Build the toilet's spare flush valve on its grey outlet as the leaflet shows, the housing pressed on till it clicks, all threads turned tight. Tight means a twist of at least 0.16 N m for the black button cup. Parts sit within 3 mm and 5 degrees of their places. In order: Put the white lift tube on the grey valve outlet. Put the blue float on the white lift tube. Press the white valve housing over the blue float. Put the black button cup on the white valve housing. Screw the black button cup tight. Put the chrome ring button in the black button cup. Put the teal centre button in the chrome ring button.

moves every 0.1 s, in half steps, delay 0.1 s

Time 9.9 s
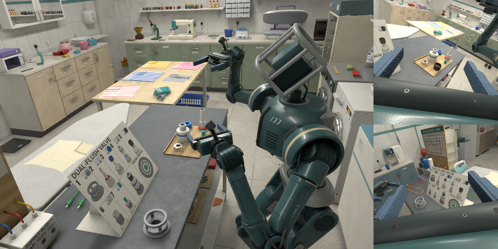C527 R510581547420507441440496580110e560644614 L506617464471508595595493529110e550679391

hold
R500496500 L500496500
R500482500e500482500 L500482500e500482500
R500466500e498466499 L500466500e502466501
R500452500e502452501 L500454500e498454499
R500450500e505446504 L500450500e494452498
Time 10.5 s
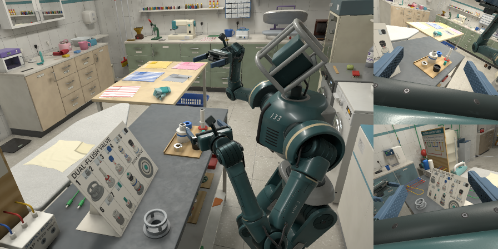C527 R510575547420507441440496580110e560639614 L506612464471508595595493529110e550675391

R500452500e505450504 L500452500e494454498
R500458500e502456501 L500456500e498458499
R500460500e500460500 L500460500e500460500
R500460500e498462499 L500460500e502460501
R500466500e493470496 L500466500e508464502
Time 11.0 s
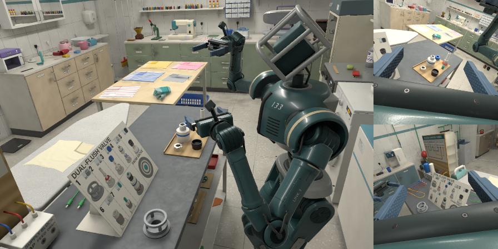C527 R510563547420507441440496580110e561626615 L506600464471508595595493529110e549663391

R500480500e492484493 L500480500e510476501
R500494500 Le506492500
hold
hold
hold
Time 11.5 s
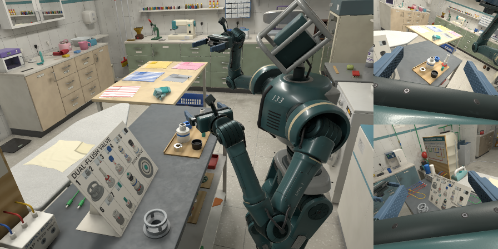C527 R510560547420507441440496580110e559623614 L506596464471508595595493529110e550658391

hold
B500499499
B500496497
B499491494
B498486490
B498482486
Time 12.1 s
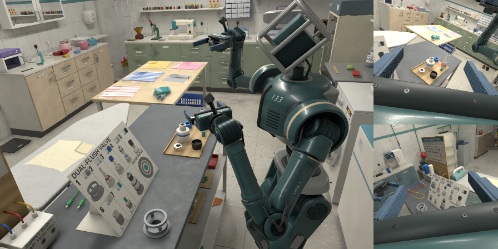C527 R511559550419507442441496581110e561622616 L506596468472508596596493528110e549658394

B498478483
B497474480
B496471478
B496468476
B496466474
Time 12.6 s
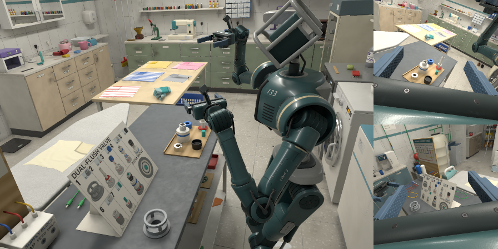C527 R517559570415507448447496585110e570622631 L506596488479508598597493521110e544658410

B496464473
B495463472
B495462471
B495462471
B496463472
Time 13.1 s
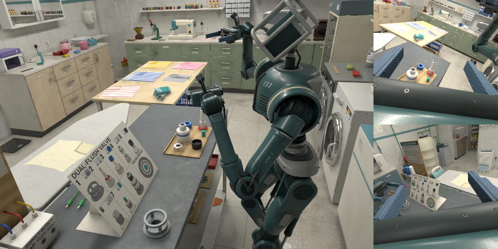C527 R528559599410507457457496590110e587622653 L508596518490508599599493511110e538658435

B496464473
B496466474
B496468475
B496471477
B497474480
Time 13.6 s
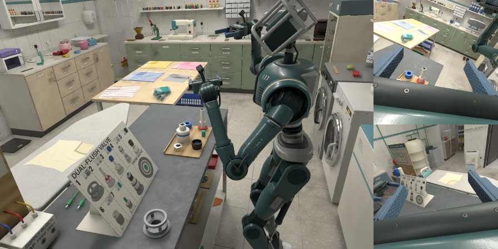C527 R540559624406507466466496594110e605622673 L513596546500508600600493501110e535658461

B497478483
B498481486
B498486490
B499490493
hold
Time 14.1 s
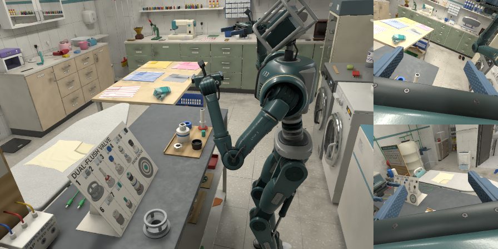C527 R549560638405507471471496596110e617622684 L517596561505508600600493496110e535658477

hold
hold
hold
hold
hold
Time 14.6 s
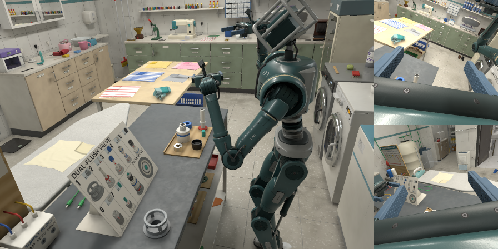C527 R549559638404507471471496596110e618622684 L518596562505508600600493495110e534658478

hold
L499502502498500499460
L499514516492496499460
L496530532485492501460
L496550551474488502460
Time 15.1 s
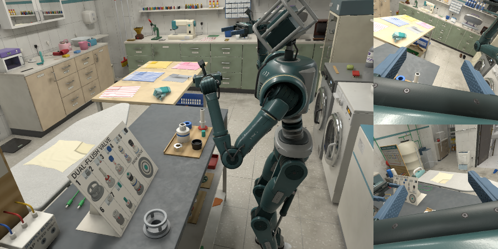C527 R549559638404507471471496596110e619622685 L517598564503512599600492498095e534657478

L493564567466484502460
L493572573462482500467e467476536
L492574575461480498500e466476552
L492576575459480497500e467474563
L492576575459480495500
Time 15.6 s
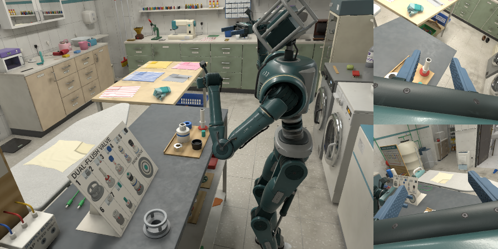C527 R549559638404507471471496596110e619622685 L515616582489543590599494515050e527652485

L494576576460480493500
L495576574461480491500
L496576572461480491500
L497576568461480490500
L497578566462482488500
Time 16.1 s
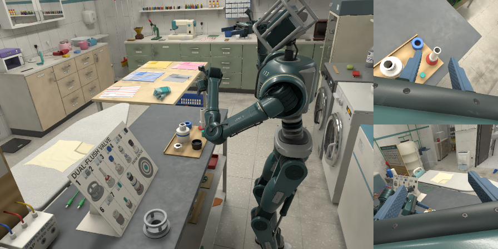C527 R549559638404507471471496596110e618622685 L514636602478572565594497534048e521645506

L498578565463482486500
L499576561463482486500
L501570555466482487500e513466578
L501554542476486490500e509468557
L500536527484492491500
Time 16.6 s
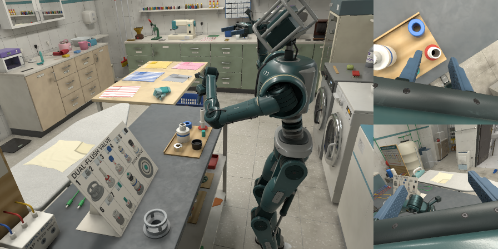C527 R549560638404507471471496596110e619622685 L513656618480592535587500550048e523637529

L500518513493496496500
L501506504498498499500
hold
hold
L497516501501500498500
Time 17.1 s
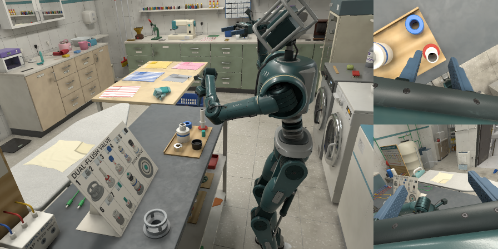C527 R549559638404507471471496596110e619622685 L513660620482594529585500552048e525634534

L493532502
L494546500
L496550501
L497552501
L498550499
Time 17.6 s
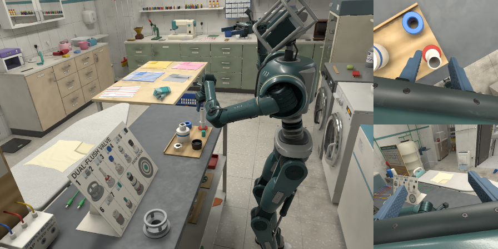C527 R549559638404507471471496596110e619622685 L512670620483594529585500552048e526638533

L498542499
L500532500
L500518500
hold
hold
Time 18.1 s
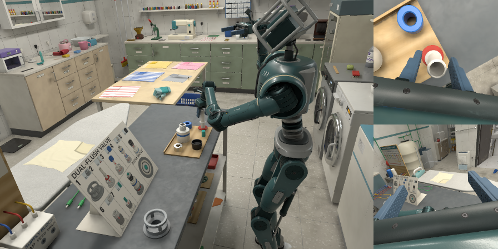C527 R549559638404507471471496596110e619622685 L512678620482594529585500552048e527642532

hold
L502500501501500498460
L502500501501500498460
L500500500500500500460
L500500500500500500467
hold
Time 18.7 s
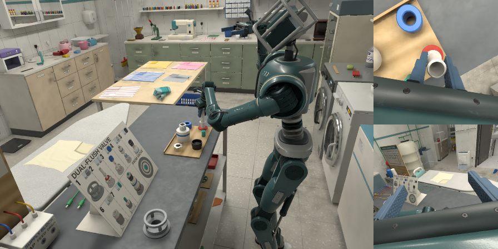C527 R549559638404507471471496596110e619622685 L512679620483594530585499552025e527642531

hold
L499488497
L497466495500498500500
L493452477500494500500
L482450444500488500500e483498463
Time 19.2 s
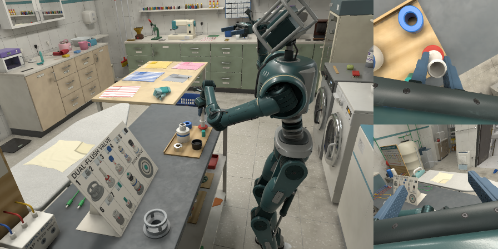C527 R549559638404507471471496596110e619622685 L512675620483594530585499553025e526641531

L473462415500484500500e480510439
L468480399500480500500
L467492395498478499500
L467496393498478499500
L466496390498480499500e483494402
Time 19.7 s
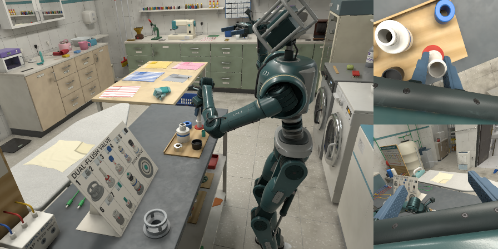C527 R549559638404507471471496596110e618622685 L505667598478594527576499565025e521643515

L466496390500478500500e487488399
L466494390500478500500e497494405
L468494391498478499500
L468494391498478499500
L466494392500478500500
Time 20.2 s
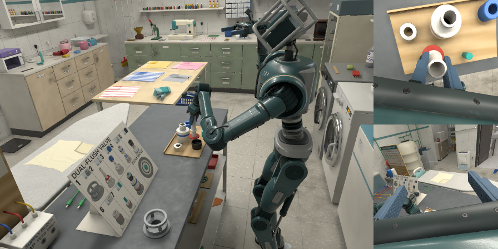C527 R549559638404507471471496596110e619622685 L496665569473594522562499579025e520642489

L466496392500480500500
L467494393498480499500
L468494391498478499500
L468494391500478500500
L468494391500478500500
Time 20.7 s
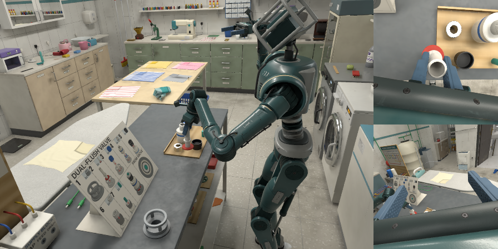C527 R549559638404507471471496596110e619622685 L487664540470594516545500589025e526639465

L468494391500478500500
L467494393500478500500
L467494393498480499500
L468494391498478499500
L468496391500478500500
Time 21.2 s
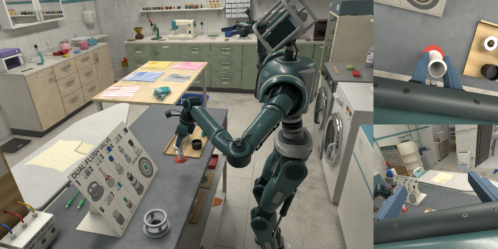C527 R549559638404507471471496596110e619622685 L479662511467594509526500596025e536631447

L468496391499478502500
L468496391499480502500
L468498391498480499500
L470500391500478500500
L470500391500478500500
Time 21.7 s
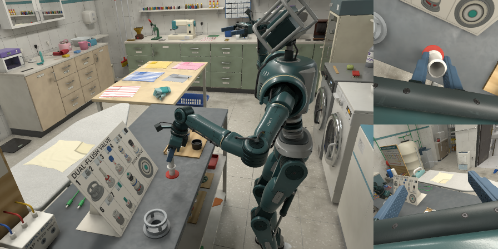C527 R549559638404507471471496596110e619622685 L470661482466594502507500600025e546623435

L470500391500480500500
L470502391498480499500
L470504391497478501500
L469504393499478502500
L472504398500480500500
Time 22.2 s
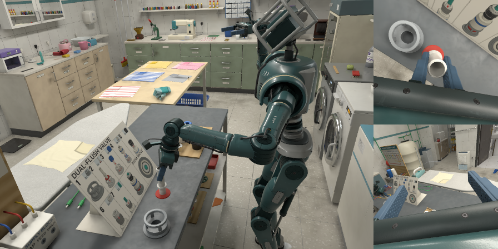C527 R549559638404507471471496596110e619622685 L462661453466594496487500599025e551618432

L477504415498484499500
L482504438498488499500
L489502463
L496500486499496502500
L499500497
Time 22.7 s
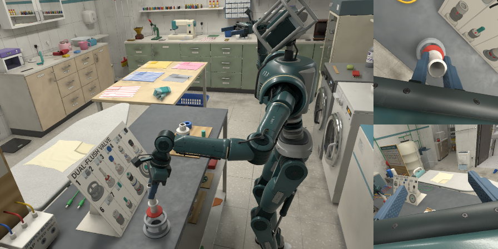C527 R549559638404507471471496596110e619622685 L456662432467594491474500597025e548619434

L500500500500500500500
hold
hold
L501514503
L503526503498500499500
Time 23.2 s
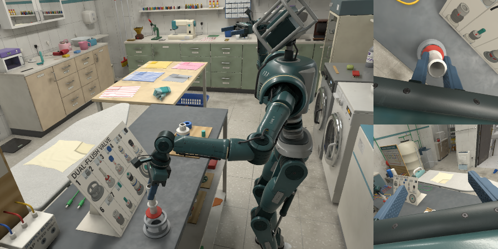C527 R549559638404507471471496596110e619622685 L456662432467594491474500596025e548619433

L503530503
L502530501
L500538500
L502546501
L500538500
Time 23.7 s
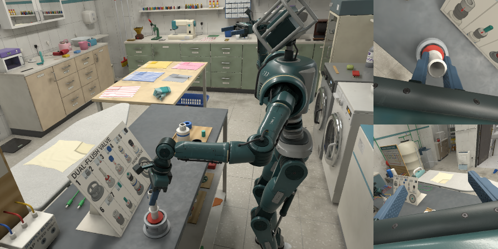C527 R549559638404507471471496596110e619622685 L456671432467594490474501596025e549621433

L500524500
L500512500
hold
hold
hold
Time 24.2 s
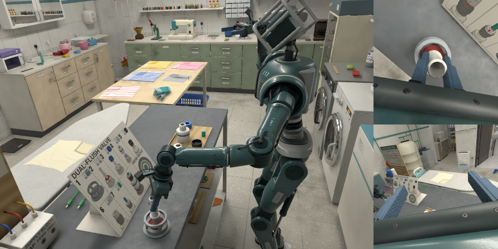C527 R549559638404507471471496596110e619622685 L456677432467594490474501596025e549623434

L500500500500500500523
hold
hold
hold
hold
hold
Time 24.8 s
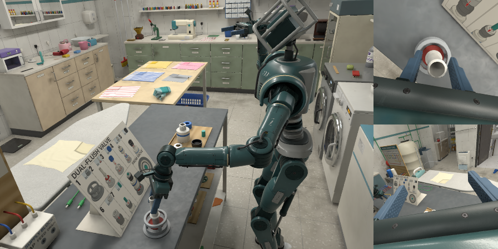C527 R549559638404507471471496596110e619622685 L456677432467594490474501596048e549623434

L500488500
L500468500
L500440500
L501416503
L503412522500504500530
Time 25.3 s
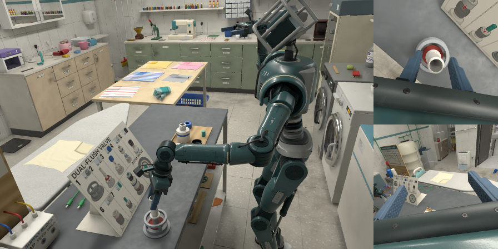C527 R549559638404507471471496596110e619622685 L456670432467594490474501596048e549621433

L507430555500510500500
L513458584500514500500
L515484602500516500500
L515502608500518500500
L517508609501520498500
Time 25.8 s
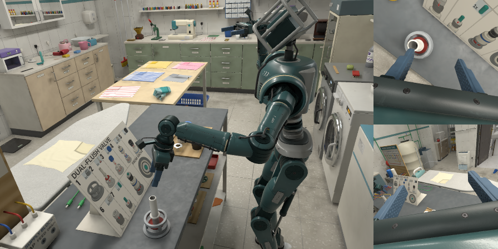C527 R549559638404507471471496596110e619622685 L459655449466594493483501598078e548618433

L517508609503520499500
L517506611502518501500
L517506611502518501500
L517506611500518500500
L517506609500518500500
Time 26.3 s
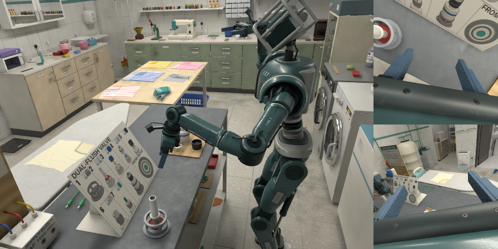C527 R549559638404507471471496596110e619622685 L464657478465594499500501600078e543624438

L517506609500518500500
L517506609502518501500
L519506611502518501500
L519506609500520500500
L519508609500520500500
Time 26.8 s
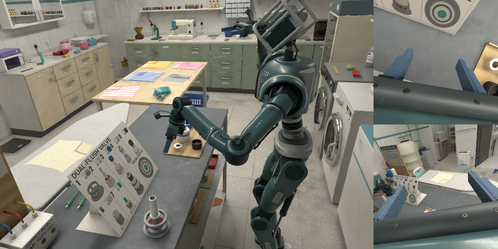C527 R549559638404507471471496596110e619622685 L469658507465594505517500599078e533631450

L519506609502518501500
L517506611502518501500
L517506609500518500500
L517506609500518500500
L519506609502518501500
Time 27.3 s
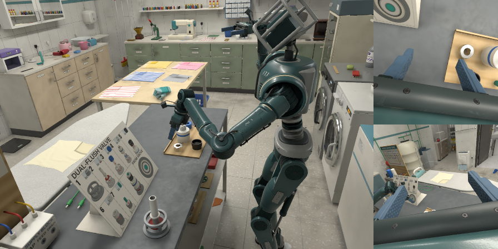C527 R549559638404507471471496596110e619622685 L474660537467594512533500594078e523636468

L519506609502518501500
L519506609499518502500
L519506609499518502500
L519506609502520501500
L520506607502520501500e498502585
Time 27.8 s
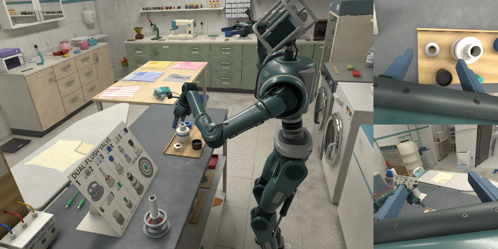C527 R549559638404507471471496596110e619622685 L479662566469593517549501587078e517637490

L520510607502518501500
L520516607502518501500
L519524605502518501500
L517534602502520501500
L517544598502520501500
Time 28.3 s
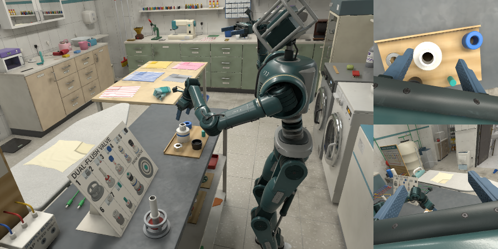C527 R549559638404507471471496596110e619622685 L484666595472593523563500577078e518636513

L517554592501520503500
L517562585501518503500
L515568576500516500500
L512562561500514500500
L507548542502510501500
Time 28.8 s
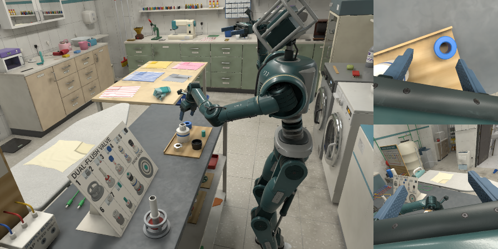C527 R549559638404507471471496596110e619622685 L488681619476593528576500565078e525635533

L503530524502506501500
hold
hold
hold
hold
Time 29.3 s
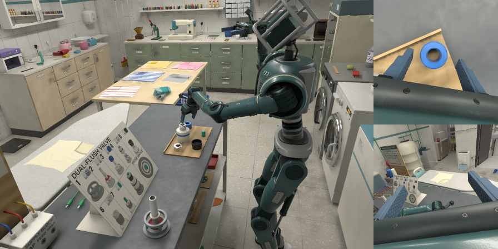C527 R549559638404507471471496596110e618622685 L489687626478593529579500561078e529635540

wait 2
L498502499
hold
L500500500
hold
L500502500
L496520505
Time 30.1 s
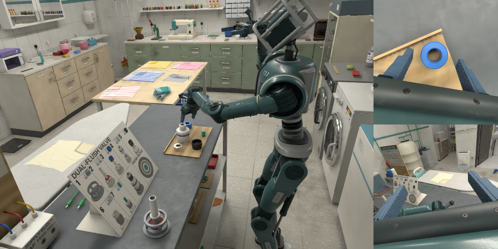C527 R549559638404507471471496596110e618622685 L489688625478593529579500561078e529635540

L493538508
L496544507
L497540501
L500524500
hold
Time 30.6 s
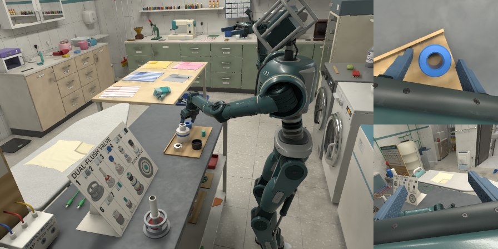C527 R549559638404507471471496596110e618622685 L488696627478593529579500561078e532636543

hold
L500500500500500500460
L500500500500500500460
L500500500500500500460
L500500500500500500460
L500500500500500500460
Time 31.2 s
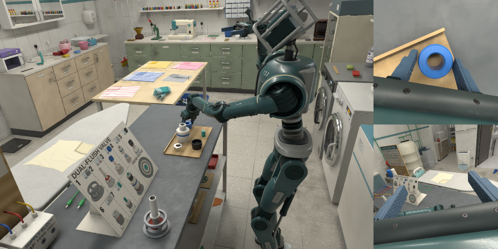C527 R549559638404507471471496596110e618622685 L488697627478593529579500561059e532637543

L500500500500500500490
L500496500500500500490
L500478500500500500490
L499454496
L497428484503498499500
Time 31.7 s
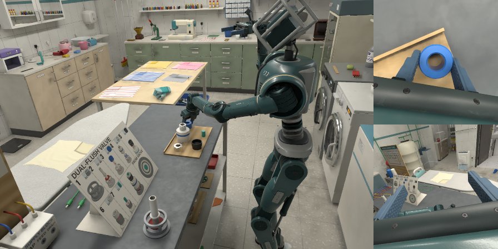C527 R549559638404507471471496596110e618622685 L488695627478593529579500561055e531636543

L494414467501494498500e467492458
L487422441500490500500
L484438419500486500500
L481458401498482499500
L482472393498480499500
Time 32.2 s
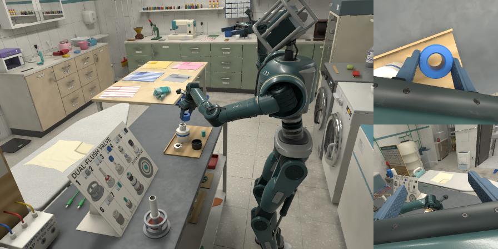C527 R549559638404507471471496596110e618623685 L486676615475593529575499567055e522636529

L481480391499480497500
L481482389501480498500
L481484389500480500500
L481484389498480499500e500510416
L481482391499480497500
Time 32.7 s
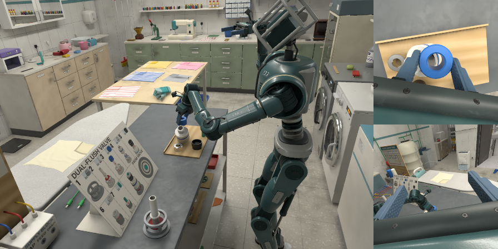C527 R549559638404507471471496596110e618623685 L481670586470592524561499579055e517638504

L481482391499480497500
L481482389498480499500
L481484389500480500500
L481482391500480500500
L481482391498482499500
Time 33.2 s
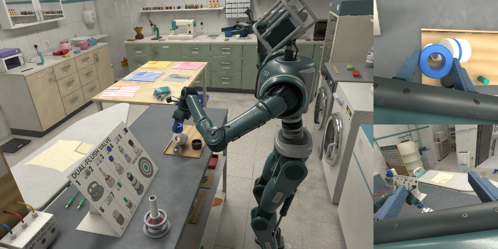C527 R549559638404507471471496596110e618622685 L476664556467593518546499589055e520638481

L483482391498482499500
L481480391500480500500
L481480389500480500500
L483482389500480500500
L483482391500480500500
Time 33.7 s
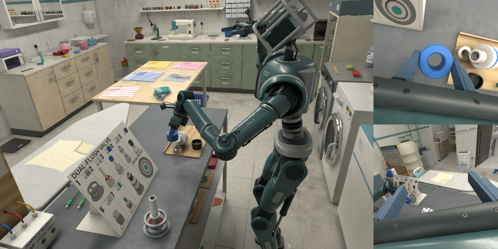C527 R549559638404507471471496596110e618622685 L471659527464593511529499596055e526634460

L483482391498480499500
L481482391498480499500
L483486389500482500500
L483490389500482500500
L483494389500480500500
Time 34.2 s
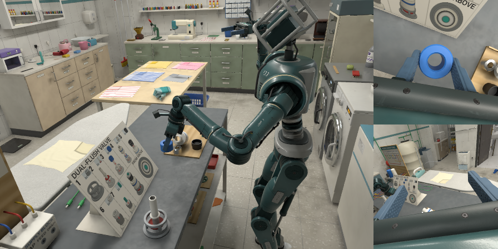C527 R549559638404507471471496596110e618622685 L466655498463593504511500599055e536627444

L481498389500480500500
L481500389498482499500
L483504389498482499500
L483508389500480500500
L483512389500482500500
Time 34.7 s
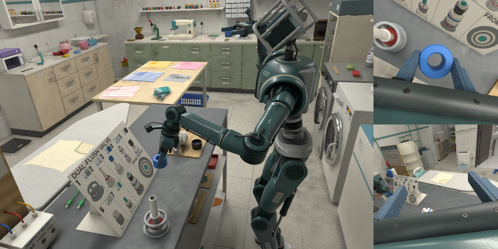C527 R549559638404507471471496596110e618622685 L462654468463593498494500600055e546620435

L485516392500482500500
L485516396498482499500
L485516403498484499500
L489512423499488502500
L493508449499492502500
